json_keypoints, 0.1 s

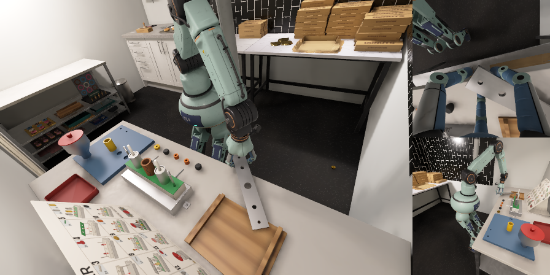R 210 387 835, -13 -15 -98, 71 67 -20, 38, tips 0 -27 146, 24 13 147, -24 14 147. Base. Camera 633 653 1397, -54 -53 -65, -58 79 -17
{"arm": {"points": [225.8, 404.7, 952.9, 189.4, 367.3, 841.0, 230.9, 406.5, 829.6], "thumb": [0.0, -26.9, 146.4], "index": [23.7, 13.4, 146.8], "middle": [-23.7, 13.5, 146.8]}, "base": [0.0, 0.0, 0.000]}

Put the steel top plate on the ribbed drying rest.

{"arm": {"points": [240.9, 389.4, 953.8, 214.0, 353.7, 840.4, 241.9, 385.6, 832.0], "index": [19.9, 11.8, 145.4], "middle": [-19.8, 12.9, 145.6]}}
